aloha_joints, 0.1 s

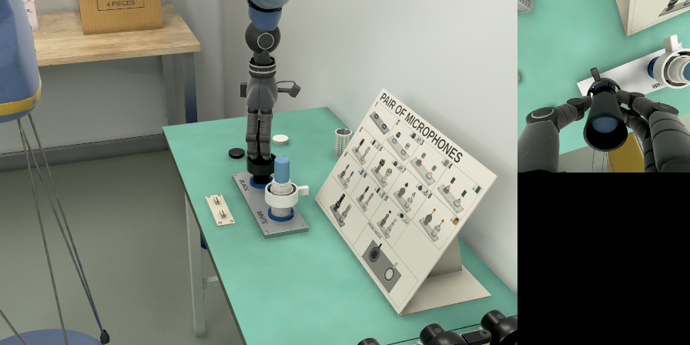R joints 99 36 -119 117 -65 -4 -72, 639 -171 912, -1 0 -100, -50 -86 0, 36, tips 0 -31 177, 15 28 178, -15 28 178. Torso joints 795. Base. Camera 138 -1417 1576, 32 82 -48, 93 -37 0
[1.722, 0.636, -2.082, 2.043, -1.142, -0.073, -1.256, 0.24, 0.000, -0.031, 0.177, 0.015, 0.028, 0.178, -0.015, 0.028, 0.178, 0.795, 0.000, 0.000, 0.000]

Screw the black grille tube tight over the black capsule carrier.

[1.699, 0.650, -2.053, 2.040, -1.160, -0.081, -0.850, 0.22, 0.000, -0.029, 0.176, 0.015, 0.027, 0.178, -0.015, 0.027, 0.178, 0.796, 0.000, 0.000, 0.000]
